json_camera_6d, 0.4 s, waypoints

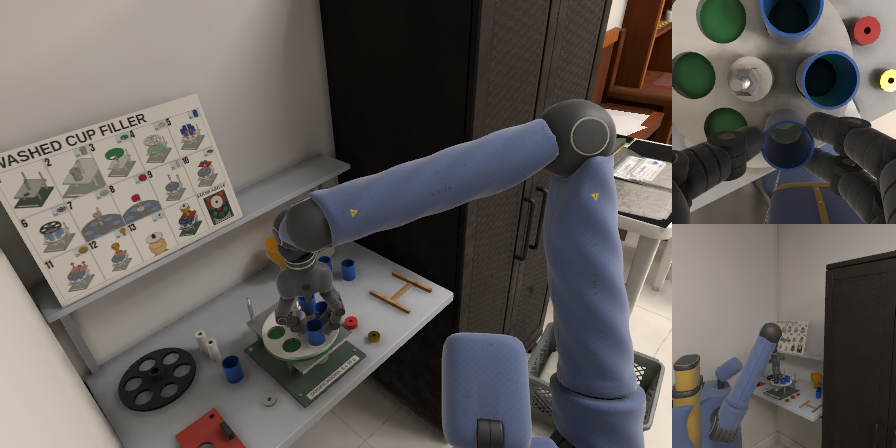R -49 217 968, 10 79 60, 97 -20 11, 29, tips 0 -26 176, 15 25 178, -15 26 178. Base. Camera 838, -10 -84 -54
{"arm": {"position": [-0.049, 0.217, 0.968], "rotation": [-0.207, -0.573, 0.793, 0.974, -0.201, 0.108], "gripper": 0.029, "thumb": [0.000, -0.026, 0.176], "index": [0.015, 0.025, 0.178], "middle": [-0.015, 0.026, 0.178]}, "base": [0.000, 0.000, 0.000]}

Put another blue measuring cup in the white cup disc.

{"arm": {"position": [-0.050, 0.209, 0.963], "rotation": [-0.198, -0.573, 0.795, 0.975, -0.195, 0.102], "gripper": 0.038, "thumb": [0.000, -0.031, 0.176], "index": [0.015, 0.030, 0.178], "middle": [-0.015, 0.031, 0.178]}, "base": [0.000, 0.000, 0.000]}
